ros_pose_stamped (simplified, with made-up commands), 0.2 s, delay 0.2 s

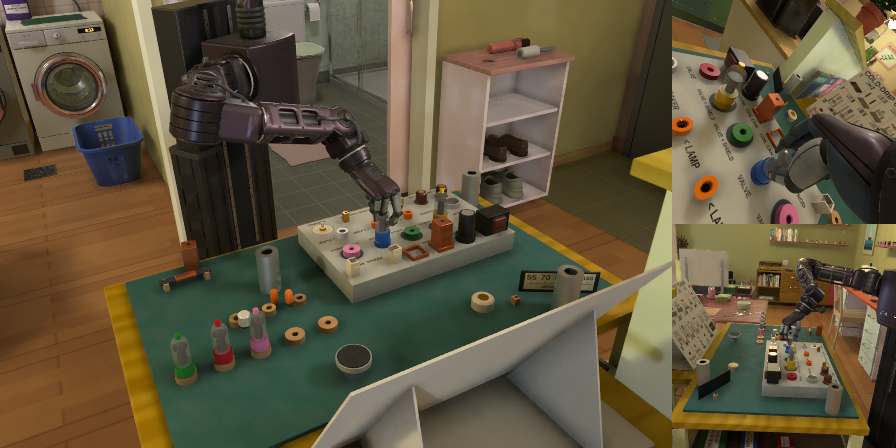R 485 -156 112, 2 2 -100, 100 -6 2, 17, tips 13 23 104, 19 52 104, 4 54 104, -8 37 47, -18 35 43. Base. Camera 966 -993 640, -51 71 -49, 83 56 -4
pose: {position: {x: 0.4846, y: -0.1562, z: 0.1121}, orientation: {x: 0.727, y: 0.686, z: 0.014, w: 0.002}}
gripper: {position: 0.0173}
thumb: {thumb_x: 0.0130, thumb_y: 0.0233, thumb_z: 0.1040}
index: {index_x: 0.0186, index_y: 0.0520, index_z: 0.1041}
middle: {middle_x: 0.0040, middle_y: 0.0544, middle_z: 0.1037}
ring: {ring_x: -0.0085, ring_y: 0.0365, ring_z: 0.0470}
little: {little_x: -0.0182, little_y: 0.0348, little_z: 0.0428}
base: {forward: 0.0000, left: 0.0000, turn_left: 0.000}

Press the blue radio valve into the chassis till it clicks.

pose: {position: {x: 0.4844, y: -0.1574, z: 0.1146}, orientation: {x: 0.728, y: 0.686, z: 0.006, w: -0.004}}
gripper: {position: 0.0027}
thumb: {thumb_x: 0.0188, thumb_y: 0.0665, thumb_z: 0.0779}
index: {index_x: 0.0166, index_y: 0.0310, index_z: 0.0951}
middle: {middle_x: 0.0040, middle_y: 0.0334, middle_z: 0.0937}
ring: {ring_x: -0.0086, ring_y: 0.0367, ring_z: 0.0466}
little: {little_x: -0.0178, little_y: 0.0348, little_z: 0.0429}
